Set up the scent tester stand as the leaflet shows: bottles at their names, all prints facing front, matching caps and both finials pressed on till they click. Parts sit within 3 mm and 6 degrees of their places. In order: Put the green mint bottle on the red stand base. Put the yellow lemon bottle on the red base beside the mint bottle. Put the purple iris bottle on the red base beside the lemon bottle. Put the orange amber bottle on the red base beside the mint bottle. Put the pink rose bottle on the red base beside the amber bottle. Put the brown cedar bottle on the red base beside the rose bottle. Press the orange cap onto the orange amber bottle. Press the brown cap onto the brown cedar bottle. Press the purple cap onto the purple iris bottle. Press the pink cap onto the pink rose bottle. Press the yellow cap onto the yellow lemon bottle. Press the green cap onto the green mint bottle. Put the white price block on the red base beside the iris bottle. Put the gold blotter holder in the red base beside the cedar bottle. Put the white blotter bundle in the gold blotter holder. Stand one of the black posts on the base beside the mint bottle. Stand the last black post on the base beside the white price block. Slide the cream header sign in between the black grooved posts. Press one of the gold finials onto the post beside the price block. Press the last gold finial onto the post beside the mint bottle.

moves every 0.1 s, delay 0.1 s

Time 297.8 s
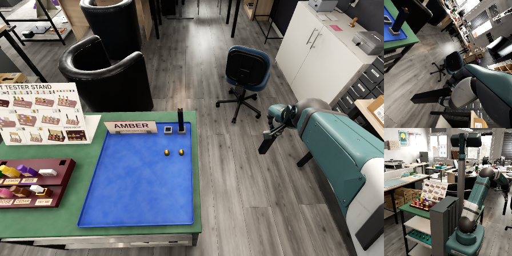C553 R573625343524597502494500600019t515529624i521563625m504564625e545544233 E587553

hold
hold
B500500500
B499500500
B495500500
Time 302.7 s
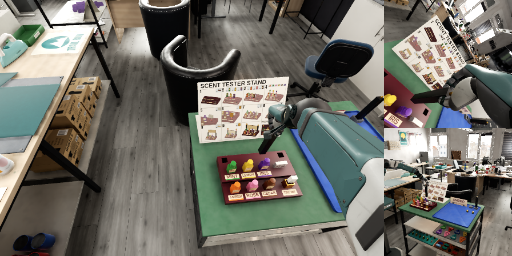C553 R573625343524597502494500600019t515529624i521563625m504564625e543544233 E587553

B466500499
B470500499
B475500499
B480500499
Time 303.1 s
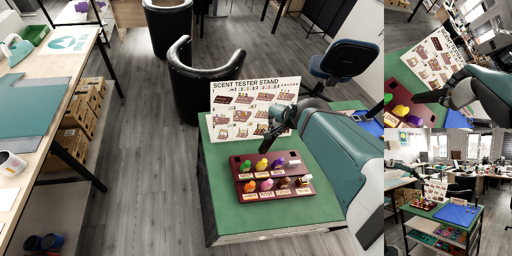C553 R573625343525597502494500600019t515529624i521563625m504564625e544544233 E587553

B485500499
B489500500
B493500500
hold
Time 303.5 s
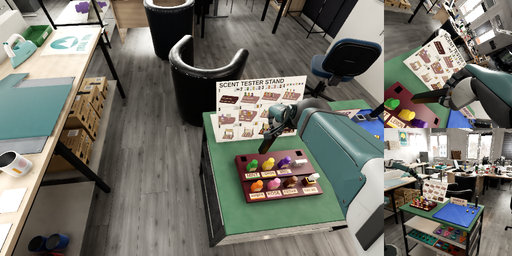C553 R573625343524597502494500600019t515529624i521563625m504564625e544544233 E587553

hold
hold
hold
R491504500500499501500 B500500500
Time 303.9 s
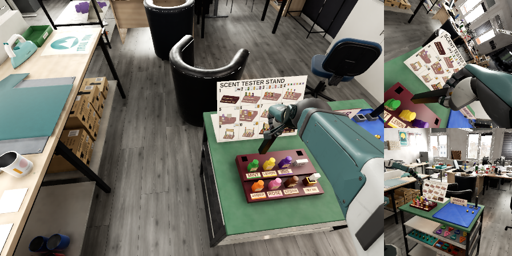C553 R573625343524597502494500600019t515529624i521563625m504564625e544544233 E587553

R482510501
R473516502500498502500
R469520503500497502500
R478523502
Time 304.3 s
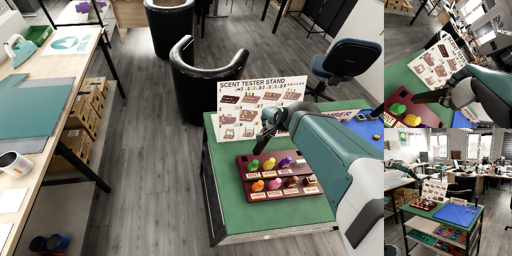C553 R565630343522597502492500600019t515529624i521563625m504564625e542545234 E587553

R489523501500499501500
R497519500
R499515499
R499510499
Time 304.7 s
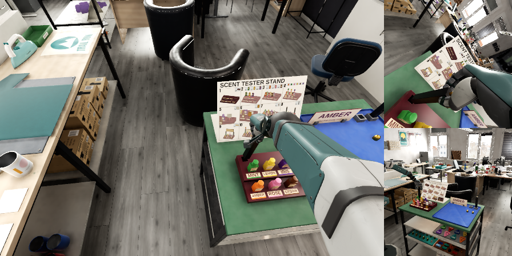C553 R561639344521598502491500600019t515529624i521563625m504564625e542546237 E587553

R499507500
R500504500
hold
Rt503516495
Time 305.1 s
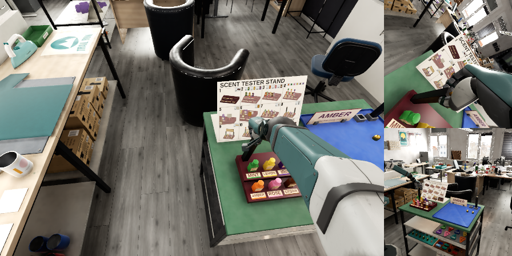C553 R561642344521598502491500600019t515529624i521563625m504564625e542547238 E587553

hold
hold
R500502500
R500504500
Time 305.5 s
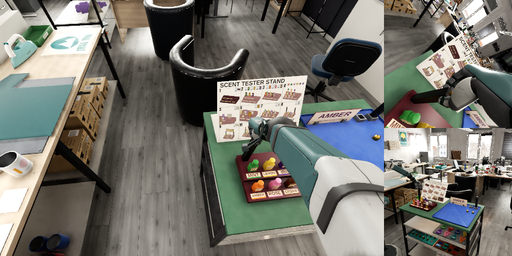C553 R561642344521598502491500600019t515530624i521563625m504564625e542547238 E587553

R500505500
R500505500
R499505500
R498506500
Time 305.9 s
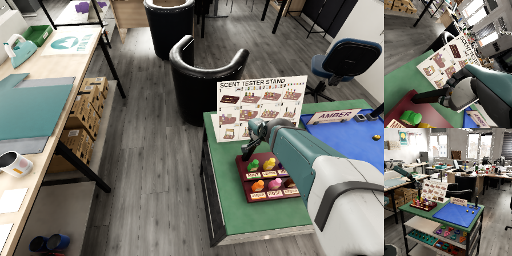C553 R561644344521598502491500600019t515530624i521563625m504564625e542548239 E587553

R498506500
R498506500
R498505500
R497505500
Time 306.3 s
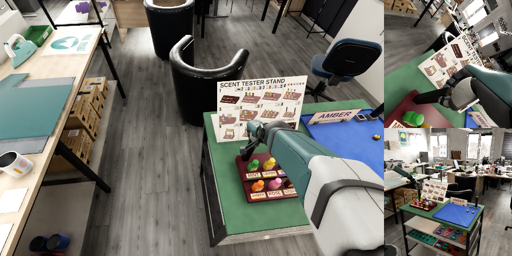C553 R560646344521598502490500600019t515530624i521563625m504564625e542549240 E587553

R498505500
R499505500
R499505500
R499506500
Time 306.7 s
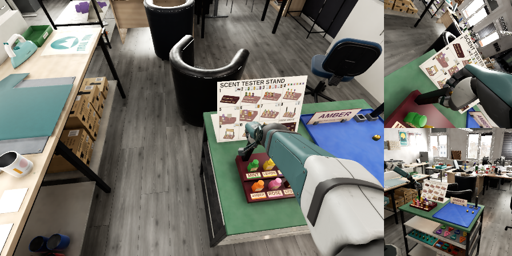C553 R559649344521598502490500600019t515530624i521563625m504564625e542550241 E587553

R500506500
R500506500
hold
Rt501515495
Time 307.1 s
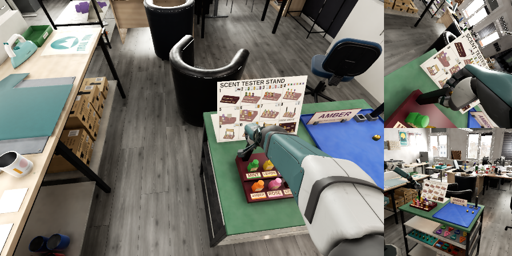C553 R559652344521598502490500600019t515530624i521563625m504564625e542550242 E587553

R499501499500500500500
hold
R500500500i500490497
Rt501507498i500495498m500498499
Rt500499500i500501500m500501500
R500499500t500498500i500503500m500503500
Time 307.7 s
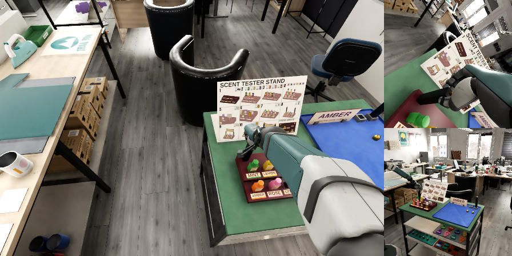C553 R559652344521598502490500600020t515529624i521563625m504564625e542550242 E587553

R499498500t500496500i500504500m500505500
R499491500t500493500i500507500m500507500
R500480499
R496473492t501497500
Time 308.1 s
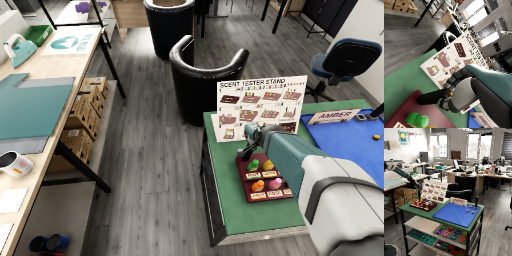C553 R559649344521598502490500600032t514523624i521570625m504570625e542550242 E587553

R489473481500501502500
R481481470500502503500
R476492461500502504500
R474499457499502505500
